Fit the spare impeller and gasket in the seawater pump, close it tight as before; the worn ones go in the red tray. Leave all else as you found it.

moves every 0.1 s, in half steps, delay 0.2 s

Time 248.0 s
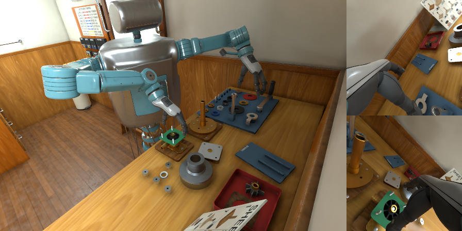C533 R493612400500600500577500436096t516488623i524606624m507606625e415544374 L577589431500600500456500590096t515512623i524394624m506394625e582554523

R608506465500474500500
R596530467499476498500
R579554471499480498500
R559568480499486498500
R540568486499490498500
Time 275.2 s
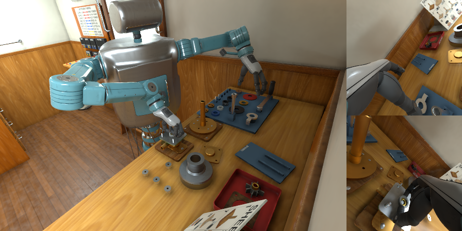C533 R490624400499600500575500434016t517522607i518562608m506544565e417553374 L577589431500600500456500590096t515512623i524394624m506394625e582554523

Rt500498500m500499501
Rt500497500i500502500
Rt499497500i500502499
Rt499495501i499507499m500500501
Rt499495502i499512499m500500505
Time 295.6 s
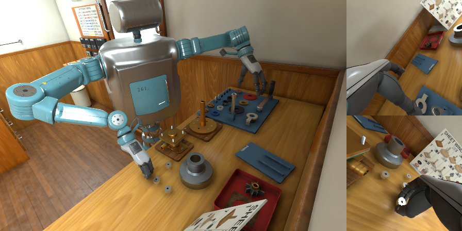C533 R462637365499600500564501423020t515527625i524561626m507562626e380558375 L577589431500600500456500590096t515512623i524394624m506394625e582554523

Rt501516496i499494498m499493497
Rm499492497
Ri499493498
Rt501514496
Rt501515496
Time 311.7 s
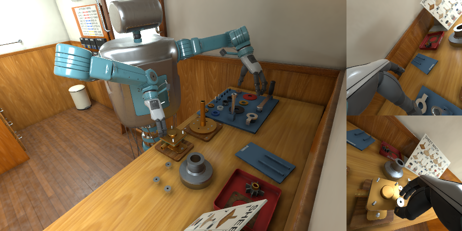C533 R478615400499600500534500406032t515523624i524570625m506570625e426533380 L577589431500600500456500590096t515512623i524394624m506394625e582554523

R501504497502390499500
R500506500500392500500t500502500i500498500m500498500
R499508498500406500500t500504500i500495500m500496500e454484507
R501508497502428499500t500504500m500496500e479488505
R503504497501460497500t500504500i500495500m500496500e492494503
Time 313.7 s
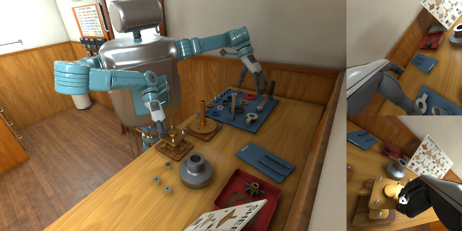C533 R479617400500600501517501401015t515531624i525560625m506562625e423543376 L577589431500600500456500590096t515512623i524394624m506394625e582554523

R495500498498610501500e556480534
R495500498500612500500e541490526
R495500498500612500500
R496500499500610500500e511518502
R496500499500610500500
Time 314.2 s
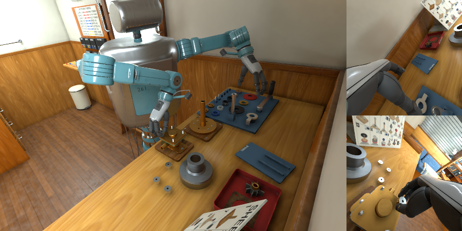C533 R478617400500600500418501442015t516531624i525560625m506562625e441542385 L577589431500600500456500590096t515512623i524394624m506394625e582554523

R494500502500610500500
R494500502500610500500
R496500501502612499500e465510478
R496500501502612499500e452516472
R497500503500610500500
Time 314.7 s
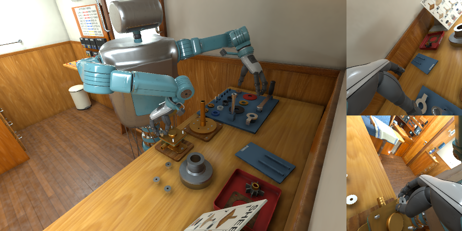C533 R478617400500600500408500539015t516531624i525560625m506561625e438547382 L577589431500600500456500590096t515512623i524394624m506394625e582554523

R497500503500610500500
R499500503499612498500
R499500503501608497500t502524491i497490496m500490495
R499500503501584497500t501508498i499497499m500497499
R501500502501556497500t500499500i500501500m500501500
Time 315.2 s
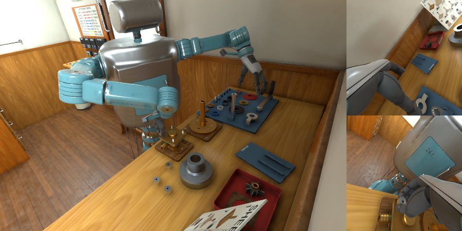C533 R478617400500600499484501599015t516530624i525560625m506561625e419549374 L577589431500600500456500590096t515512623i524394624m506394625e582554523

R500498500499522498500m500501500
R500496500499490498500t501499500i500502500m500502500
R499494498500446500500t501499500i500502500m500502500
R499492498500410500500t500496500i500506500m500505500
R500492500500392500500t500495499i500507500m500506500
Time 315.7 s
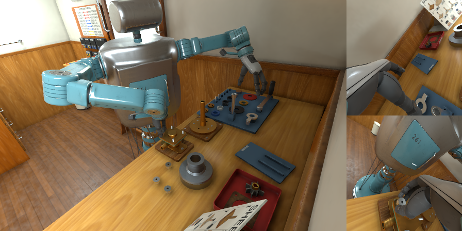C533 R478617400500600500499500600021t516527625i525562625m506564625e413548374 L577589431500600500456500590096t515512623i524394624m506394625e582554523

R500496500500386500500t499497499i499506500
R499500498499386498500t499499500m501502500e572490530
R499502498497388499500
R501500497498388501500
R502500499498388501500t500501500e536478524
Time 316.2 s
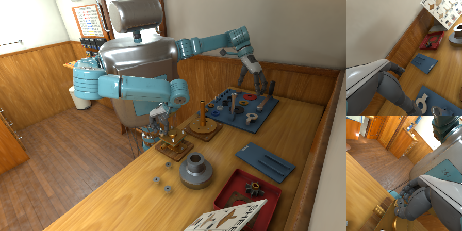C533 R478615400501600501416500554032t515523624i524569625m506570625e433549379 L577589431500600500456500590096t515512623i524394624m506394625e582554523

R502500499500388500500e526454525
R500500500500388500500
R500498500500390500500
R500500500500390500500
R499500498500390500500
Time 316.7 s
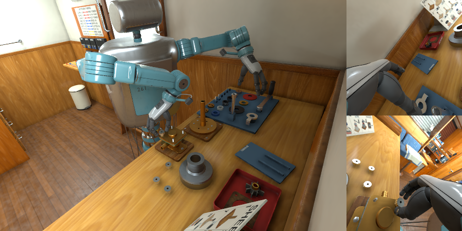C533 R478615400500600501416500445031t515523624i524569625m507570625e441540386 L577589431500600500456500590096t515512623i524394624m506394625e582554523

R500500500500390500500
R502500499500390500500
R502500499500388500500
R500500500500388500500
R500500500500390500500
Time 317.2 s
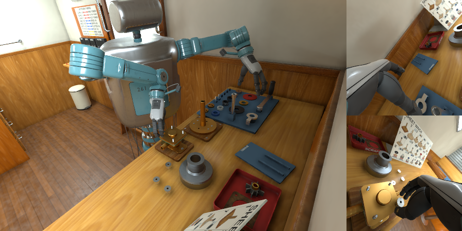C533 R478616400500600500493500400031t515523624i524569625m507570625e434535383 L577589431500600500456500590096t515512623i524394624m506394625e582554523

R500498500500390500500
R500500500500388500500
R500504500502388499500e396490494
R500506500502392499500t500502500i500499500m500497500
R501506497502408499500t500504500i500497500m500495500e453488506
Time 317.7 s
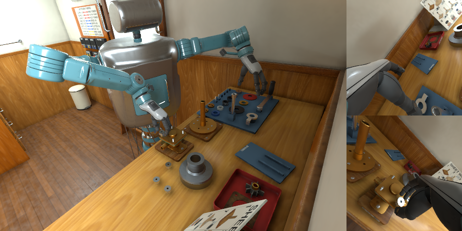C533 R478616400499600500582501443031t515523624i524569625m507570625e409531377 L577589431500600500456500590096t515512623i524394624m506394625e582554523

R501506497502428499500t500504500e480492505
R501504497499458498500t500504500i500497500m500495500
R502502499499486498500t500504500i500497500m500501500
Ri500497500m500501500
Rt500499500i500497500
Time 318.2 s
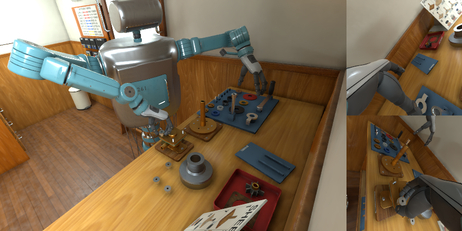C533 R478617400500600499600500504022t515528624i524566625m507565625e398528378 L577589431500600500456500590096t515512623i524394624m506394625e582554523

R502500499500504500500i500497500
R502500499500522500500i500499500
R500500500501546502500t501510498i499498499m500496498
R497502499500576500500t501517495i499495498m499493497
R499500498500600500500t502518495i499493498m499492497e548540486
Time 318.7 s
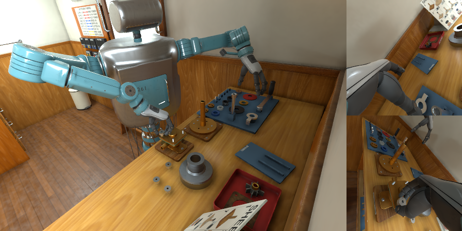C533 R478617400499600500600501493022t515527624i524563625m507566625e397530377 L577589431500600500456500590096t515512623i524394624m506394625e582554523

R501498497499610498500t502518494i499491497m499491497
R501500496498612501500t502521493i498489497m500489496
R501500496498612501500t503524491i498488496m500489496
R499500496498612501500t503527489i497487496m500488495e606518520
R499500496498610501500t504529488i497487495m499488495
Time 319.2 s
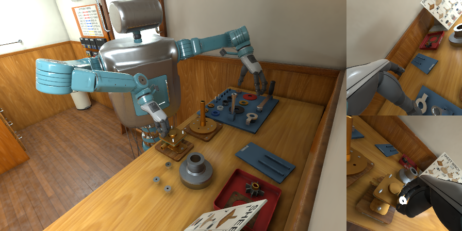C533 R478617400500600501546501411016t515531624i524562625m506563624e418542375 L577589431500600500456500590096t515512623i524394624m506394625e582554523

R497500497499610503500e583510531
R497500497499610503500e569486533
R495500498498612501500e553482530
R495500498498612501500e541482528
R495500498500612500500e527494518
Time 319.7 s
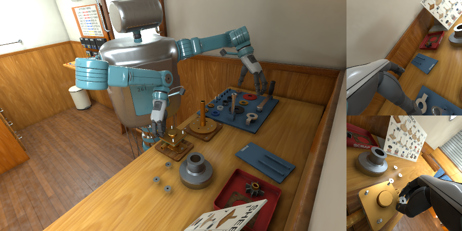C533 R479617400500600501448501414016t516532624i523562625m505562624e438542383 L577589431500600500456500590096t515512623i524394624m506394625e582554523

R495500498500610500500
R494500500500610500500t501529488
R494500500500612500500
R494500500502612499500
R494500502502610499500
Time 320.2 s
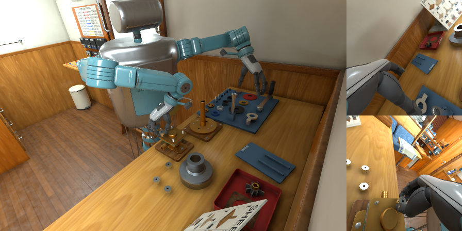C533 R478617400501600500400501500016t516531624i523562625m505562624e441545384 L577589431500600500456500590096t515512623i524394624m506394625e582554523

R496500501502610499500
R497500503500612500500
R497500503500612500500
R497500503502612499500
R499500503502606499500t501523492i499490497m500492497
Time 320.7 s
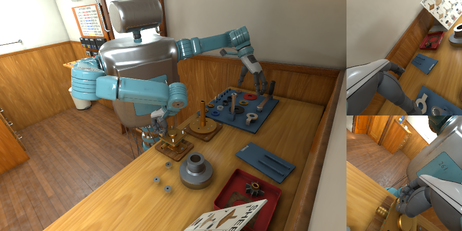C533 R478617400500600499447501585016t515531624i523562624m505562624e428549377 L577589431500600500456500590096t515512623i524394624m506394625e582554523

R499498503501584497500t500508498i500497499m500497499
R499498503501556497500t501500500i500501500m500501500
R501498502499524498500t501499500i499502500
R501498502499492498500t501499499i500503500m500502499
R500494500499446498500t501499499i500503500m500502500
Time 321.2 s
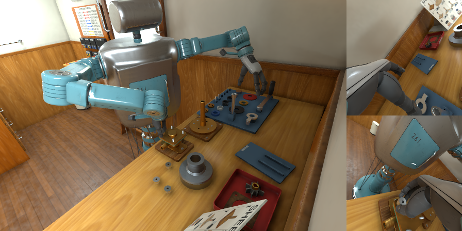C533 R478617400500600500508500600019t514528624i523562624m505563625e413548374 L577589431500600500456500590096t515512623i524394624m506394625e582554523

R499490498500408500500t501496499i500505500m500505500
R500494500500390500500t501496500i500504501m501504501
R500498500500388500500t500496501i500503501m501504501e582496529
R499500498498388501500t500499501i501502501
R501500496497388499500
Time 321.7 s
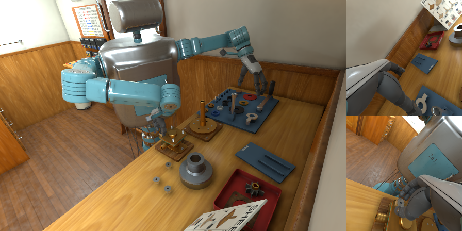C533 R478616401501600500444500583029t515524624i523568625m506568625e425549376 L577589431500600500456500590096t515512623i524394624m506394625e582554523

R501500497500388500500
R499500498500388500500t500501500i500501500
R500500500500388500500e525460523
R500500500500388500500e514446521
R500500500500388500500
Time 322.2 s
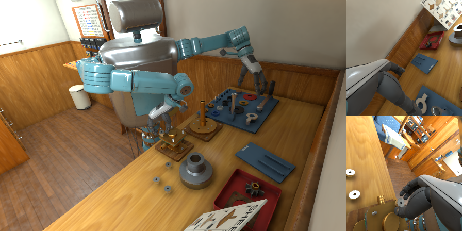C533 R478616400500600501401501484031t515523625i524570626m506569625e441544384 L577589431500600500456500590096t515512623i524394624m506394625e582554523

R502500499500390500500
R501500497500390500500
R500500500500390500500
R501500502500390500500
R501500502500390500500
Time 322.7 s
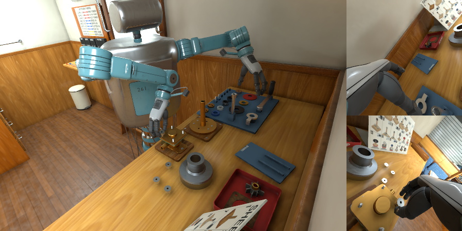C533 R478616400499600500463500407031t515524625i524570626m506570625e437535384 L577589431500600500456500590096t515512623i524394624m506394625e582554523

R502500499502388499500
R502498499502388499500
R500498500500390500500
R500500500499390498500e391488485
R500504500502388499500
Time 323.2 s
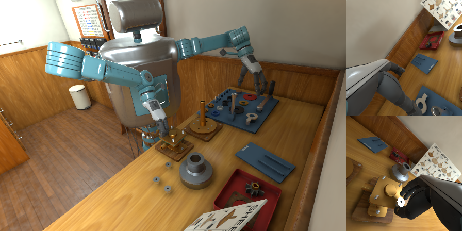C533 R478616400499600500553501415031t515524625i524570626m506570625e421531379 L577589431500600500456500590096t515512623i524394624m506394625e582554523

R500506500502390499500t500504500i500496500m500497500
R499508498502408499500t500506500i500494500m500495500e453490504
R501506497501430497500i500494500m500495500e480490505
R503504497499460498500t500505500i500494500m500498500e497494503
Rt500505500i500494500m500501500
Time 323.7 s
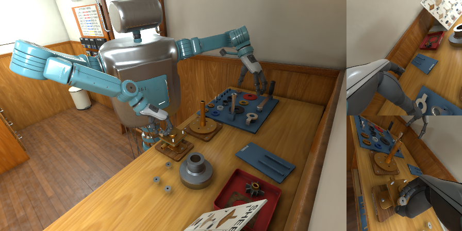C533 R478617401499600500600501498022t515528625i524565626m506566625e398528378 L577589431500600500456500590096t515512623i524394624m506394625e582554523

R501500497500498500500t499500500
Rt500512496i499494498m500494498
Rt502522492i498490496m500489496
R500502500500504500500t501516495i498493497m500492498
R500500500500522500500t501518494i498491496
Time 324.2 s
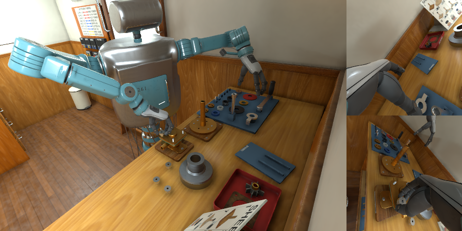C533 R478617400500600499600500504018t516530625i524562626m506564625e399527379 L577589431500600500456500590096t515512623i524394624m506394625e582554523

R500500500501546502500t501520493i498489496m499492497
R501502497501576502500t502522492i498488496m499490496
R501500497500600500500t503522492e550540485
R501500496499610498500t503525490i497487495m500489495
R501500496497612499500t504528488i497485494m500487494
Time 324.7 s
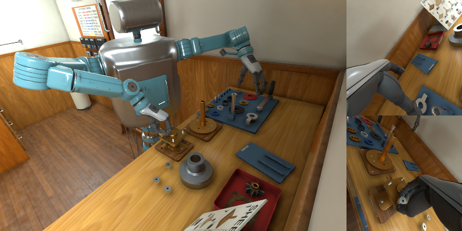C533 R478618401499600501593502463016t515532624i524562625m506563625e398535375 L577589431500600500456500590096t515512623i524394624m506394625e582554523

R499500496498612501500t504530487i497484494m500487494e613518514
R499500496498612501500
R499500496498610501500
R497500497500610500500e577512528
R497500497501610502500e567482534
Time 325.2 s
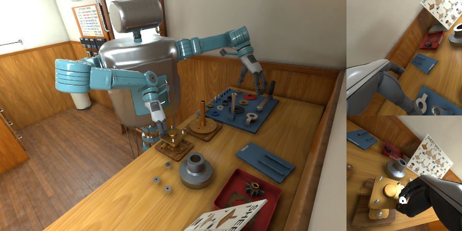C533 R479618400500600501507501400016t516531624i524561625m507563624e428544378 L577589431500600500456500590096t515512623i524394624m506394625e582554523

R495500498499612503500e555484532
R495500498498612501500e543490527
R495500498500610500500e527494518
R496500499500610500500
R496500499500610500500
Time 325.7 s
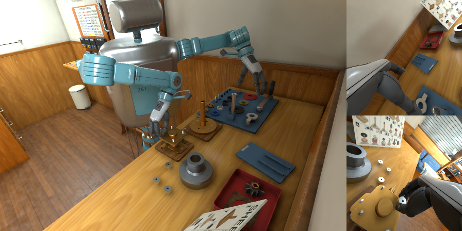C533 R478618400500600500418501442016t516531624i524561625m507563624e442541385 L577589431500600500456500590096t515512623i524394624m506394625e582554523

R496500499500610500500
R494500500500612500500
R494500502502612499500
R496500501502610499500
R497500503500610500500
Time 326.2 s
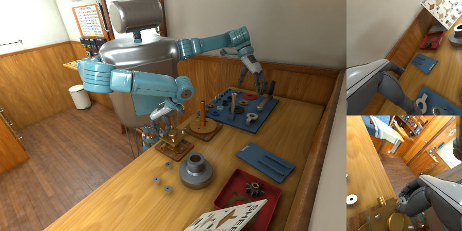C533 R478618400500600500408500539016t516531624i524561625m507562624e438547382 L577589431500600500456500590096t515512623i524394624m506394625e582554523

R497500503500612500500
R497500503501612497500
R499500503501606497500t502524491i498489496m499491496
R499500503502584499500t500508498i499496499m500497499
R499500503500556500500t500499500i500501500m500501500
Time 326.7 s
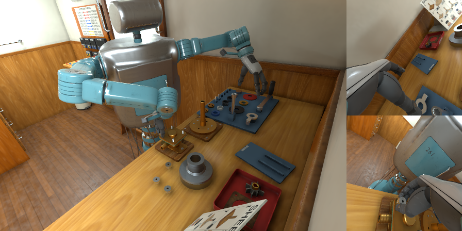C533 R478618400500600499475501597016t516531624i524561625m507562624e423549376 L577589431500600500456500590096t515512623i524394624m506394625e582554523

R501498502499522498500t501499500i500502500
R500496500499490498500t501499500i500503500m500502500
R499494498499448498500t501500500i500503500m500503500
R499492498500410500500t501496499i500506500m500506500
R500494500500392500500t500495499i500506500m500506500
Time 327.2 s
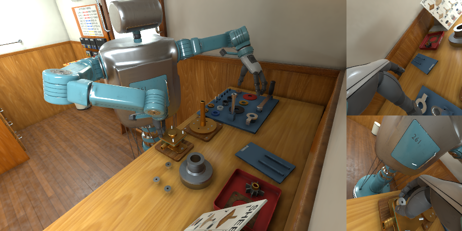C533 R478617400500600499491501600022t516527625i524563625m507565624e417548374 L577589431500600500456500590096t515512623i524394624m506394625e582554523

R500498500500386500500t499496500m500503501e584496530
R499500498500386500500t499499500
R499500498498388501500i500501500
R501500497497388499500t500501500
R501500497500388500500
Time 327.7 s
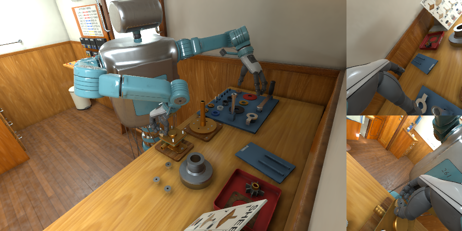C533 R478616400500600500410500544032t515523624i524569625m507569625e436548381 L577589431500600500456500590096t515512623i524394624m506394625e582554523

R500500500500390500500m500501500e520478516
R500500500500390500500e515454520
R500500500500388500500e507444519
R500500500500388500500
R500500500500390500500
